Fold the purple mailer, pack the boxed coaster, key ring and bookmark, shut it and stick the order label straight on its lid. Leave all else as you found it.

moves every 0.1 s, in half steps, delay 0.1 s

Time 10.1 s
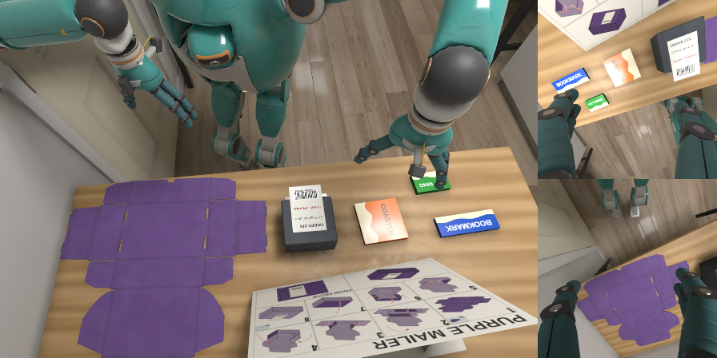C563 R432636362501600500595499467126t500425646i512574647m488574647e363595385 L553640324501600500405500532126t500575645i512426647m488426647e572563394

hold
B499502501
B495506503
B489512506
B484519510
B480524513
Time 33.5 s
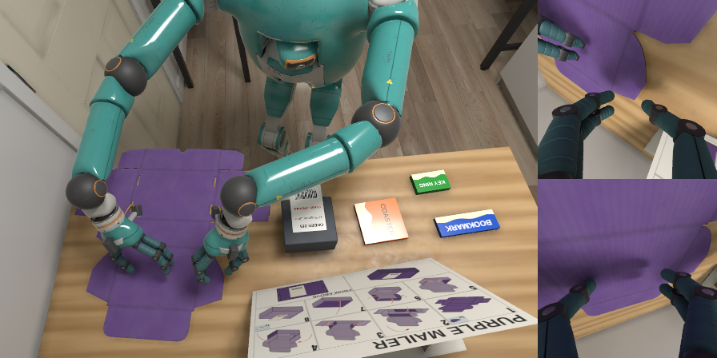C563 R416689289525585454596473501089t500447646i512553647m488553647e405640391 L460684284467586460586544525034t500526645i512476646m488475646e543635346

L496530497i500498500m500498500
Rt500494500 L498508496500500500500t500501500
hold
Rt500494500 L498502498
hold
hold
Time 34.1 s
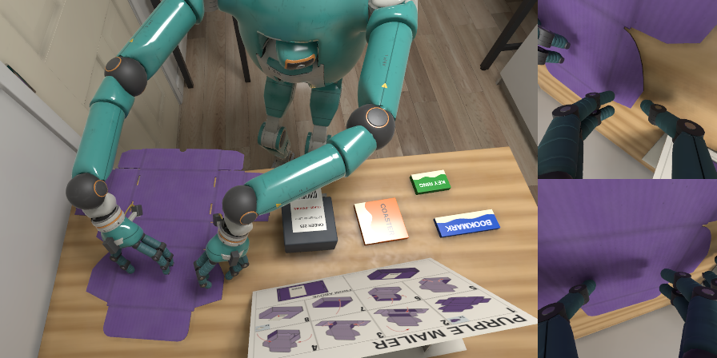C563 R416689289525585454596472501089t500447646i512553647m488553647e405640391 L459690284467586460586545525035t500527645i512475646m488475646e541639347

Rt500493500 L497504494
hold
hold
hold
L498516498
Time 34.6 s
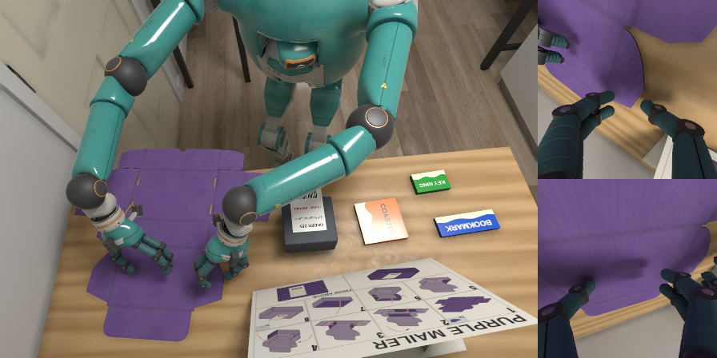C563 R416689289525585454596472501090t500446645i512553647m488553647e405640391 L459690283467586460586545525035t500527645i512475646m488475646e541639347

Rt500493500 L494526499
L486520500502500500500
L480506499
L476506499
L476504499
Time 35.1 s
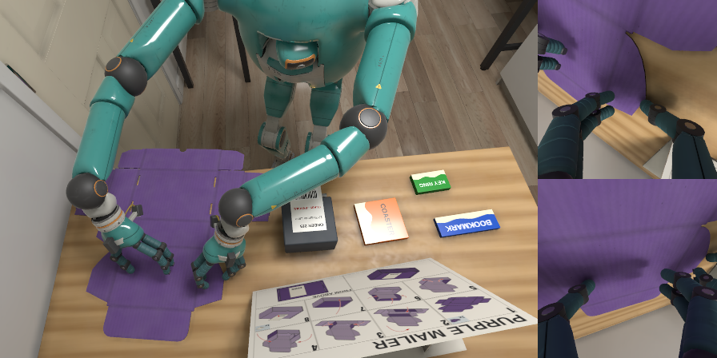C563 R416689289525585454596472501090t500446646i512553647m488553647e405640391 L456692284467586461586544526034t500526645i512475646m488474646e538640348

L482506498t500500501
L486508500
Lt500496500
Lt500495500
L488508500t500494499
L488496500t500493499
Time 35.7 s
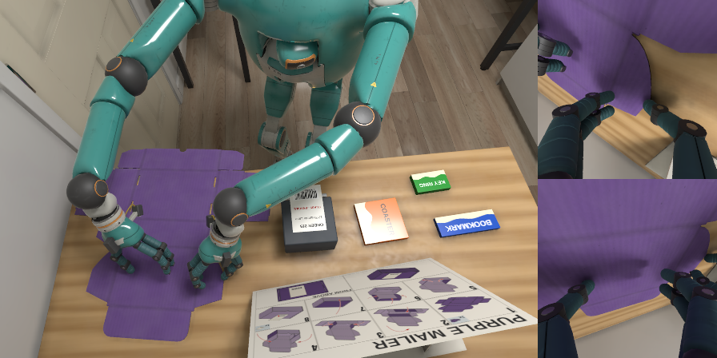C563 R416689289525585454596472501091t500445646i512553647m488553647e405640391 L455692284468586460586544526039t500530646i512475646m488474646e535639349

L486484500
L482470500t500492499
Rt500495500 L480466501t500491498
Rt500496500 L476470501t500490498
L474474501t500489498
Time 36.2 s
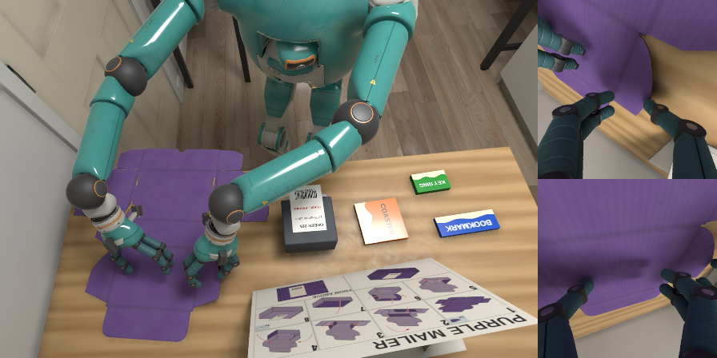C563 R416689289525585454596473501092t500444645i512553647m488553647e405640391 L454688284468586460586544526039t500531646i512475646m488474646e533637349

L478484503t500488498
Rt500498500 L484496502
Lt500489497
Rt500499501
hold
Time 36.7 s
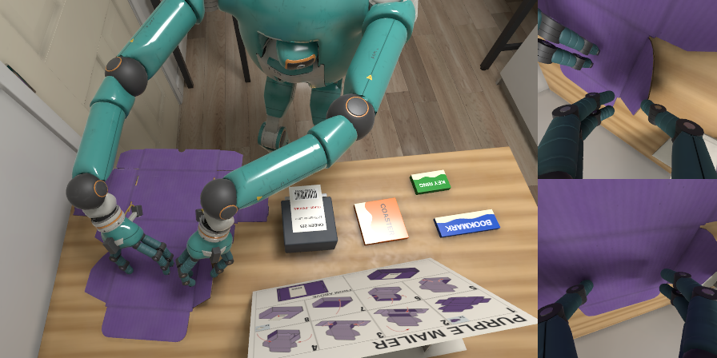C563 R416689289525585454596473501093t500443645i512553647m488553647e405640391 L452682284468586460586543526035t500527646i512475646m488474646e531634350

Rt500500501
hold
Rt500500501 Lt500493499
Rt500501501 L498512498
L512518496499500504500t500494499
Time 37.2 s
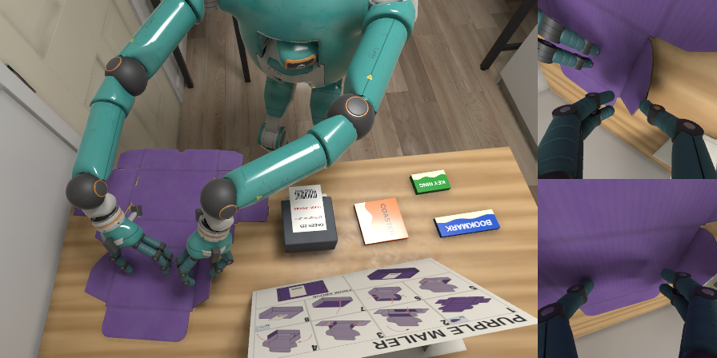C563 R416689289525585454596473501092t500444646i512553647m488553647e405640391 L452682284468586460586543526033t500525645i512475646m488474646e531634350

R500512502t500501500 L522526497493502505500
R502486502i500499500m500499500 L526532499483506508500t500497499e574524478
R502472516499500492500t500502500i500498500m500498500 L522534501477508509500t500502500
R502468534493504493500t500509500i500493500m500493500 L515530506477508509500t500506501
R499482553493506493500t500516499i500488500m500488500 L503522508483506508500t500506501
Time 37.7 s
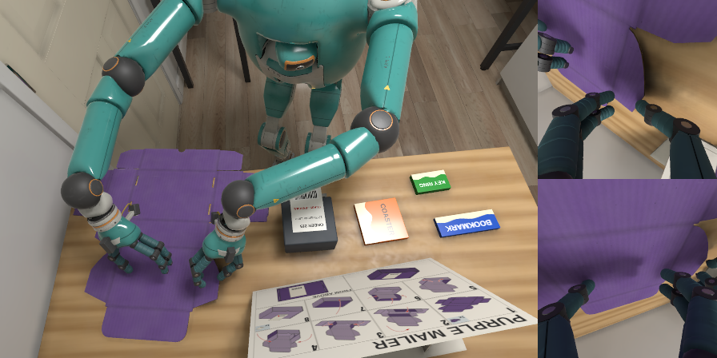C563 R416686290527585454596471501090t500446646i512553647m488553647e402639392 L457689283463580452585550517028t500520644i512475646m488474646e545640346

R499488557491504491500t500502500i500496500m500497500 L499512504t500505501
R500490559489504491500t500499500i500498500m500498500
R502492558491504493500t500496500i500501500 L502502500500500500500
R502490558491504493500t500500499i500498500m500498500e452496565
R501490556491504495500t500503500i500497500m500497500
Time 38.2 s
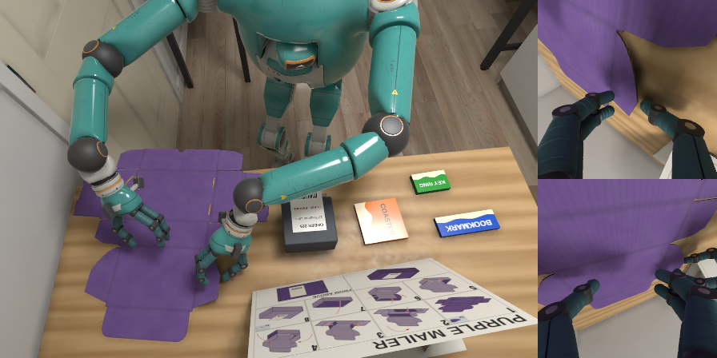C563 R416681305529579445594465499076t500452646i512545647m488546647e385642410 L457691284459574448583554511035t500526645i512475646m488474646e550643345

R501492556491504495500t500504500i500495500m500495500
R501492556491504493500t500505500m500495500
R501490556491504493500t500505500i500495500m500495500
R502490558489504493500t500505500i500496500m500496500
R494496565489506493500t500505500i500495500m500495500
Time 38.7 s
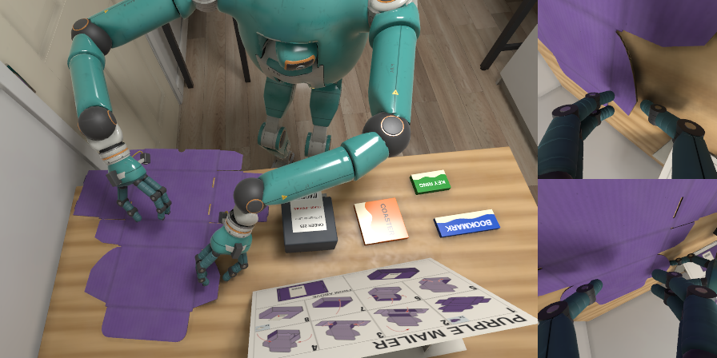C563 R416678320530572437592460498066t500457645i512541647m488540647e374640428 L458691284459574448583554511035t500527645i512475646m488474646e550643345

R484506579489506493500t500502500i500499500m500498500
R479514587489506493500t500509499i500493499m500493499
R480514591487506494500t500504500i500496500m500496500
R485526569491504495500t500508499i500494499m500494499
R494546533496500497500t500516497i500487498m500487498
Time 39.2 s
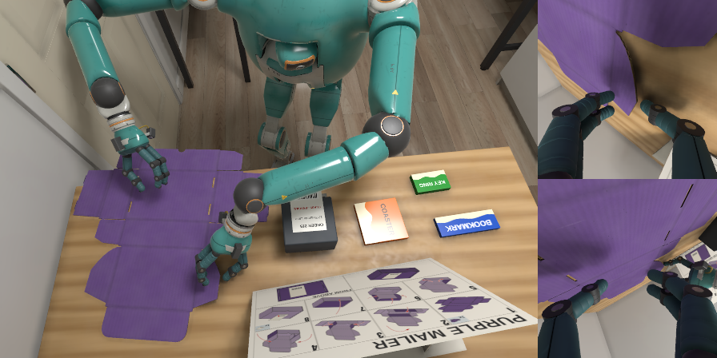C563 R412679342530562427589455498051t500466645i512534646m488534646e368630453 L458691284459574448583554511035t500527645i512475646m488474646e550643345

R499550508t500499500i500500501m500500501
R500538500t500496501i500502501m500503501
R500528498e501510490
R500526500i500503500e501512492
R500520500
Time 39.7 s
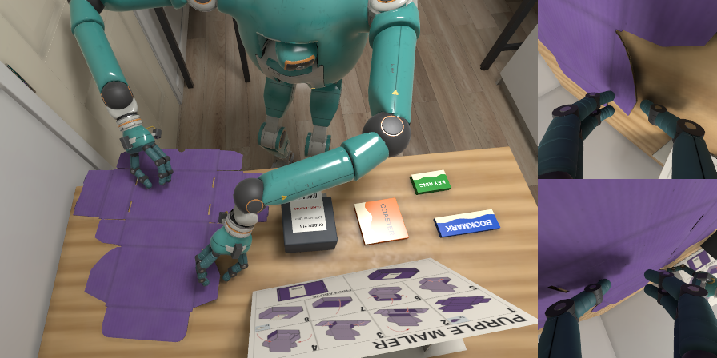C563 R411689346531560426588453499046t500468645i512532647m488532647e368631456 L458691284459574448583554511035t500527645i512475646m488474646e550643345

Rt500496501
Rt500494501
Rt500493502
Rt500492502
Rt500491502
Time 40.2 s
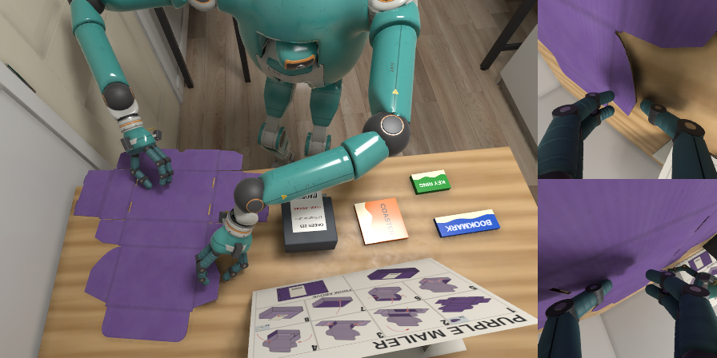C563 R411690346530559425589454499046t500470644i512533647m488533647e368632456 L458692285459574448583554511035t500527645i512475646m488474646e550643345

Rt500490502
Rt500489502
Rt500489502 L500500498
Rt500488502
Rt500488502
Rt500487502 L498500500
L494500499
Rt500486503 L480502499
L466502500
Rt500486502 L460502503
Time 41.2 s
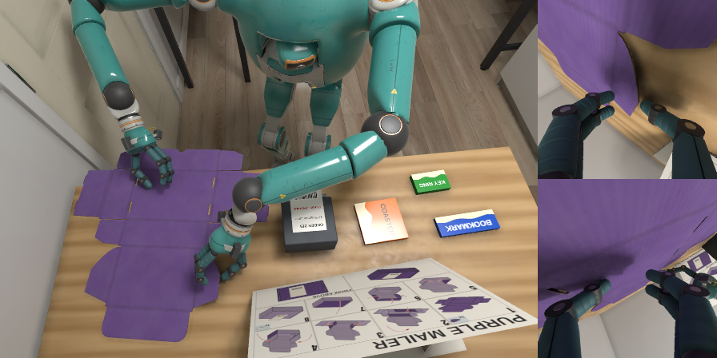C563 R411689346530559425589454499048t500468645i512533647m488533647e368632456 L456691285459574448583554511035t500527645i512475646m488474646e548643346

Rt500486502 L458502503
Rt500485502 L458502501t500499500
L460496503498502500500
Rt500485501 L477478507496508501500t500498500
Rt500485501 L494456513492516503500
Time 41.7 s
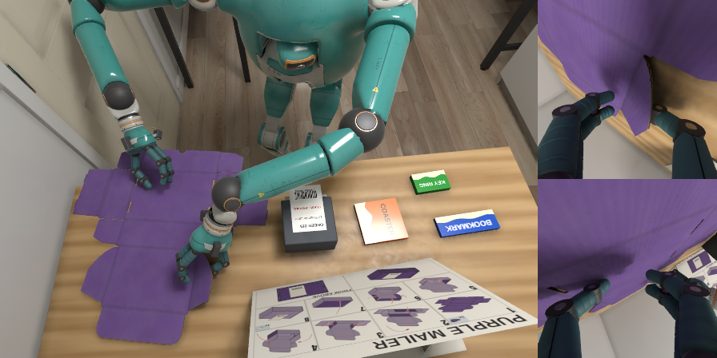C563 R411689346530559425589454500049t500467646i512533647m488533647e368632456 L446691286458574447583554510036t500528645i512475646m488474646e537643349

L501438522488524504500
R498522502t500485501 L504432532486530502500e550468481
L503436540484532500500t500497500
Rt500485501 L504444546484532498500
L504454548483530496500
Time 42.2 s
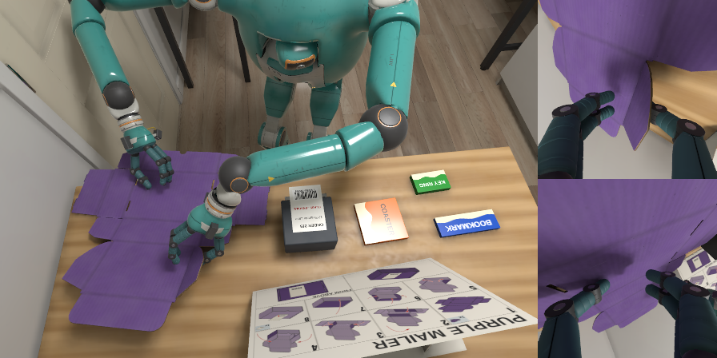C563 R411689346530559425589455500049t500467645i512533647m488533647e368632456 L445675293445567450582555485037t500528646i512475646m488474646e548637345

L504460550481528496500t500495499
L505466554479528497500
Rt500485501 L505472556480528499500
L506478560480528499500t500494498
L506482562480528499500
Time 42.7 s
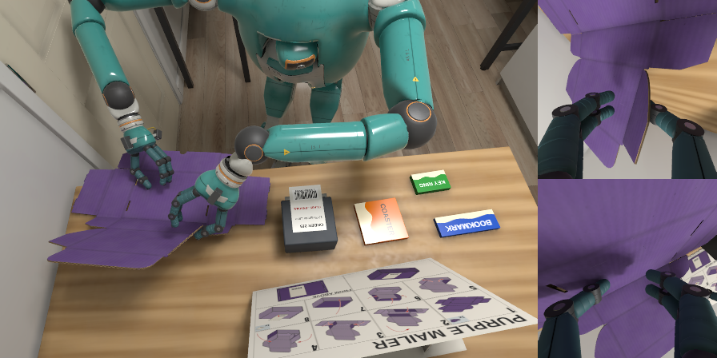C563 R411689346530559425589455500049t500467645i512533647m488533647e368632456 L447664307434560455575547454037t500529646i512475646m488474646e559633343

L506488564478528499500t500494498
L507494566476528501500t500494498e528496500
L507500570476526501500
L505508572476524499500
L505518572475524497500
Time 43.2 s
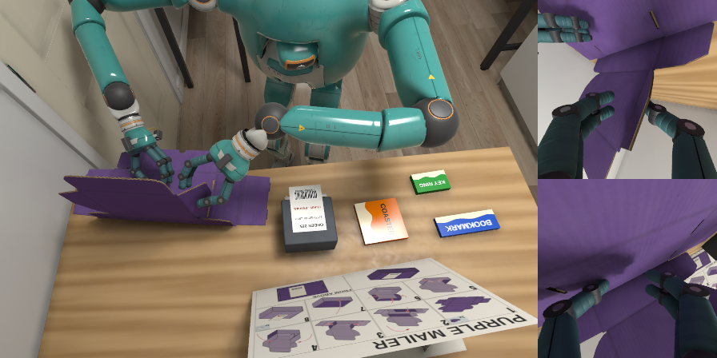C563 R411689346530559425589454500049t500467645i512533647m488533647e368632456 L449661326423551461560534427035t500526645i512475646m488474646e568632343

L505526570475524495500
Rt500486502 L507536570473522495500
L507542566473520495500
L505546556475518495500
Rt500487502 L503538538483514496500t500498500
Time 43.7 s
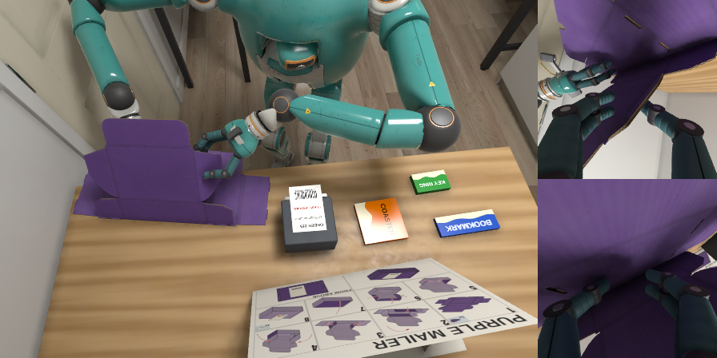C563 R411689346530559425589454500049t500467645i512533647m488533647e368632456 L451668345417545466543511410033t500525645i512475646m488474646e571638344

L499502496502500500500
L494468454521486503500t500499500
L489458433529478504500t500500501
L489464429529478504500t500501501e494464497
L489472427529478502500t500502501
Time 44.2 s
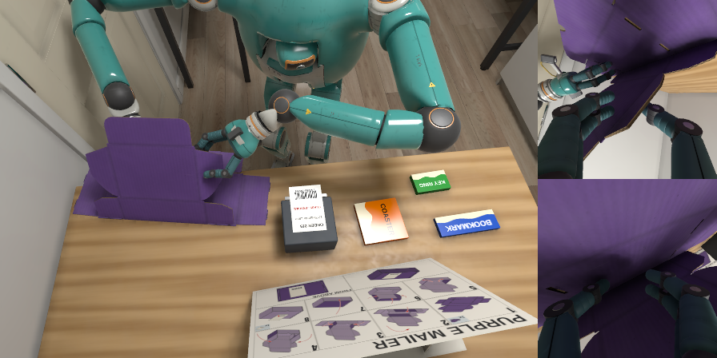C563 R411689346530559425589454500049t500467645i512533647m488533647e368632456 L451666342418546465546516413032t500523645i512475646m488474646e571637344

L490478425529476502500t500502500
Rt500487501 L490488427527476503500t500502500
L492494426524474501500
Rt500488501 L501502429524472501500t500501500
L514506434524472501500
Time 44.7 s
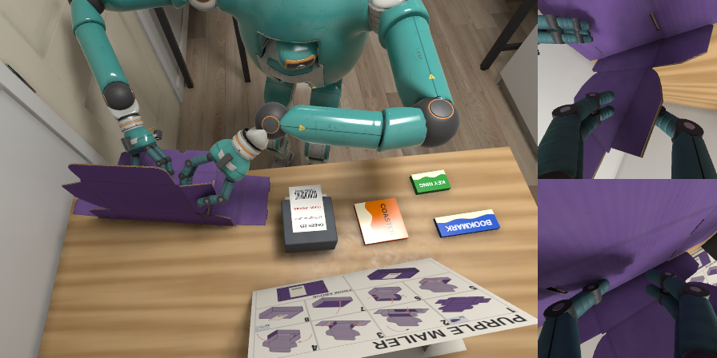C563 R411689346530559425589454500049t500467645i512533647m488533647e368632456 L449661324424553461561536430035t500526646i512475646m488474646e567631343

L538510439522472499500
Rt500487502 L554508449520476499500
L539506471512486500500
hold
hold
